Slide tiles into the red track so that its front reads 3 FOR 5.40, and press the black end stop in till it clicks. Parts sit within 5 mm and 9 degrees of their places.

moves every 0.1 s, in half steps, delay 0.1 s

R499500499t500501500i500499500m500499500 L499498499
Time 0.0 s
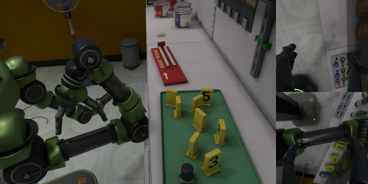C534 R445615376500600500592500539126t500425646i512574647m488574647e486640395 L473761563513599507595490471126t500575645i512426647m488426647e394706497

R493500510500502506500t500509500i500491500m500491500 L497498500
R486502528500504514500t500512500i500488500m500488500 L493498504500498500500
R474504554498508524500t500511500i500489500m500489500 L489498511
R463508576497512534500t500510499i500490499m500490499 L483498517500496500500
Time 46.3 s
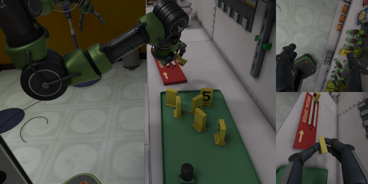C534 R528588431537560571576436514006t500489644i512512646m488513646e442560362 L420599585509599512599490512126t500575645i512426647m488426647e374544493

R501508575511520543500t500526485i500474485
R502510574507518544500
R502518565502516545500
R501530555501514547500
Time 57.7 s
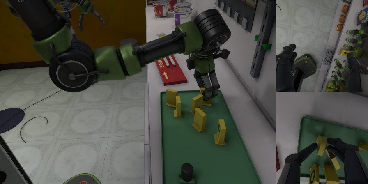C534 R548606393517598494523490403020t500482645i512518647m488519646e458557363 L420599585509599512599490512126t500575645i512426647m488426647e374544493

Rt500505500i500494500m500496500
Rt500505500i500494500m500496500
Rt500503500i500497500m500496501
Rt500499500i500500499m500496500
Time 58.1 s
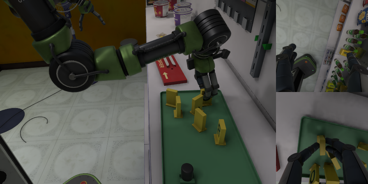C534 R548606393517598494523490403011t500486646i512514647m488515647e458557363 L420599585509599512599490512126t500575645i512426647m488426647e374544493

Rm500495500
Rm500494500
hold
Rt500502499m500499499
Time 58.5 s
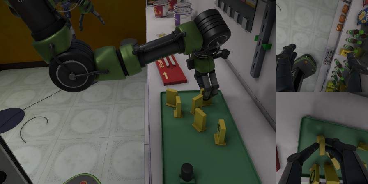C534 R548606393517598494523490403011t500484646i512515646m488510647e458557363 L420599585509599512599490512126t500575645i512426647m488426647e374544493

Rt500514494i500491497m500492496
Rt500525487i500482492m500483491
Rt500530482i500476488m500477487
Rt500528483m500476487
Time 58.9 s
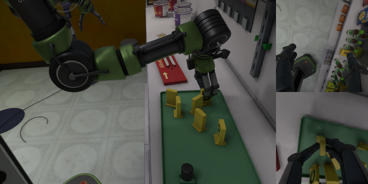C534 R548606393517598494523490403006t500488644i512513646m488510646e458557363 L420599585509599512599490512126t500575645i512426647m488426647e374544493

Rt500527484i500477489
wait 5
R497486500501500499500
R497472503503502494500
R494468506510504487500
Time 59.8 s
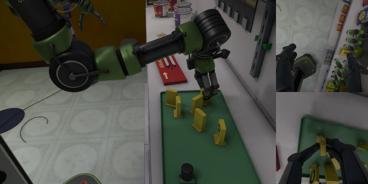C534 R548605393518598494522490403006t500488644i512513646m488510646e457557363 L420599585509599512599490512126t500575645i512426647m488426647e374544493

R491470508517508480500
R489476514526510475500
R487480518530512473500t500526486
R487484521533512473500
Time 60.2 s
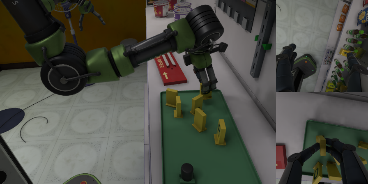C534 R547600395529596503517498402006t500488644i512513646m488510646e449559361 L420599585509599512599490512126t500575645i512426647m488426647e374544493

R487488524534514475500
R487492527534516475500
R486496528536520476500
R486498528536520479500
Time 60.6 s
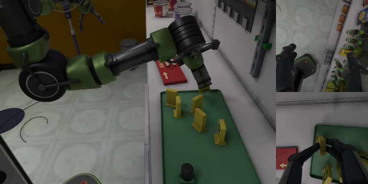C534 R545598401545587519509517402006t500488644i512513646m488510646e437561359 L420599585509599512599490512126t500575645i512426647m488426647e374544493

R486498528536522482500
R486498528536524482500
R486500531535526485500m500475486
R486500531534528486500
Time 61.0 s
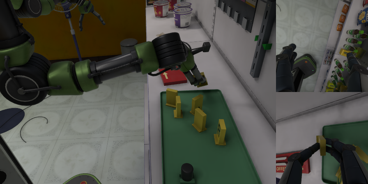C534 R544598406555578529500534406006t500488644i512513646m488510646e427560357 L420599585509599512599490512126t500575645i512426647m488426647e374544493

R484500532534528489500
R486500534533530490500
R484500535531532492500
R484500538530534496500
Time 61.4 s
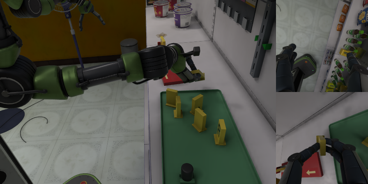C534 R542598412565569533488552416006t500488644i512513646m488510646e420560354 L420599585509599512599490512126t500575645i512426647m488426647e374544493

R484498538528534497500
R484498541527536502500
R484498541524538507500
R484498541521538510500
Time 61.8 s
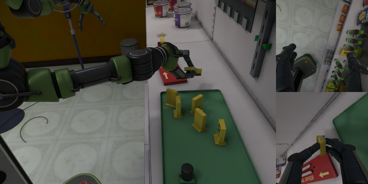C534 R539597419572563530472565429006t500488644i512513646m488510646e419559351 L420599585509599512599490512126t500575645i512426647m488426647e374544493

R485496542520538514500
R485496542515536519500
R485496542513536524500
R486498539508534528500
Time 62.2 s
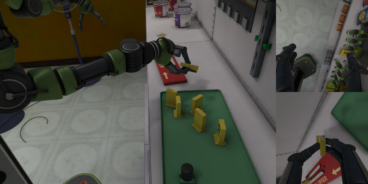C534 R537597426572566521453569445006t500488644i512513646m488510646e423560350 L420599585509599512599490512126t500575645i512426647m488426647e374544493

R486498539508532531500
R487498538507530533500
R488496537504528535500
R490494535503526537500t500525486i500476488
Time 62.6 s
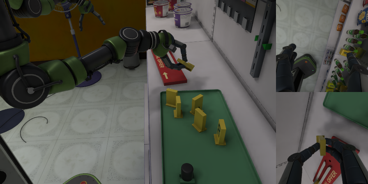C534 R535597433562578512432561459006t500488644i512513646m488510646e431561356 L420599585509599512599490512126t500575645i512426647m488426647e374544493

R490494535501524538500
R491496534498522538500
R491496534497520540500
R491496534495518541500
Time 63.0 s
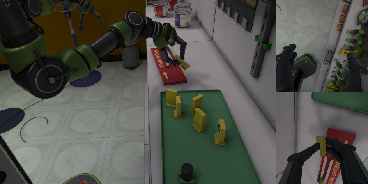C534 R533597440542591503414541471006t500488644i512513645m488510646e439560366 L420599585509599512599490512126t500575645i512426647m488426647e374544493

R491494531494516542500
R491496531491514542500
R493498530491512542500
R494502528488508542500
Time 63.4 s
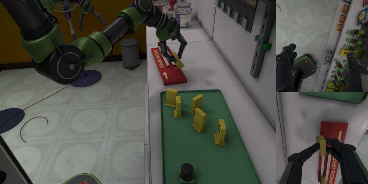C534 R531597445519598496404518477006t500488644i512512645m488510646e448557377 L420599585509599512599490512126t500575645i512426647m488426647e374544493

R496506527485506542500
R497510523486504539500
R498512516484504535500
R499514510487504527500
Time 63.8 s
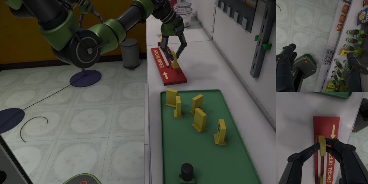C534 R530598449498599488402496480006t500488644i512512645m488510646e458552388 L420599586509599512599490512126t500575645i512426647m488426647e374544493

R499516504490502518500
R499512501
hold
hold
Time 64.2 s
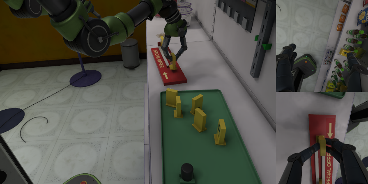C534 R529601451488598483403484481006t500488644i512512645m488510646e462550392 L420599585509599512599490512126t500575645i512426647m488426647e374544493

hold
R500508500500500500500t500525487m500474485
R500516503
R499518510
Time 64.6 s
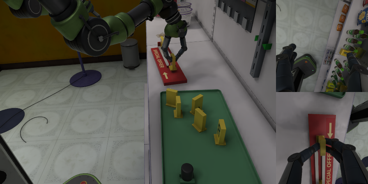C534 R529603451487598482403484481006t500488644i512512645m488510646e462549392 L420599585509599512599490512126t500575645i512426647m488426647e374544493

R498514516
R497508523500502500500
R497504525
R496502527
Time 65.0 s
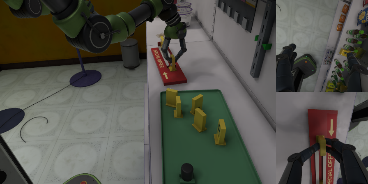C534 R529604455487598482403484482006t500488644i512512645m488510646e463548395 L420599585509599512599490512126t500575645i512426647m488426647e374544493

R496500527
R496500527
R496498524
R497498517
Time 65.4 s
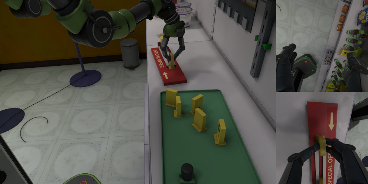C534 R528604460487598482403484482006t500488644i512512645m488510646e464546398 L420599586509599512599490512126t500575645i512426647m488426647e374544493

hold
hold
hold
hold
R498500513
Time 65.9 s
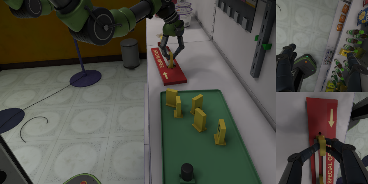C534 R528604461487598482403484482006t500488644i512512645m488510646e465545399 L420599585509599512599490512126t500575645i512426647m488426647e374544493

R497500531
R494500557
R492500578
R491498593501500499500
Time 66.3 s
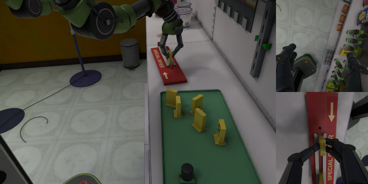C534 R528604469487598482403484482006t500488644i512512645m488510646e467540406 L420599585509599512599490512126t500575645i512426647m488426647e374544493

R489498597
R489498589
R491498576
R492498555t500524488i500476487
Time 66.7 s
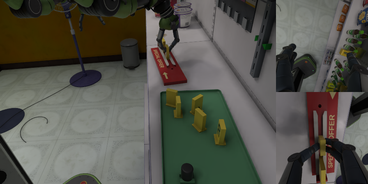C534 R526604485488598482403485482006t500488644i512512645m488510646e471527420 L420599586509599512599490512126t500575645i512426647m488426647e374544493

R494498537t500519491i500481491m500480489
Rt500507498i500493498m500493497
Rt500499500i500501500m500501500
R497498497500500500500t500498500i500502500m500502500
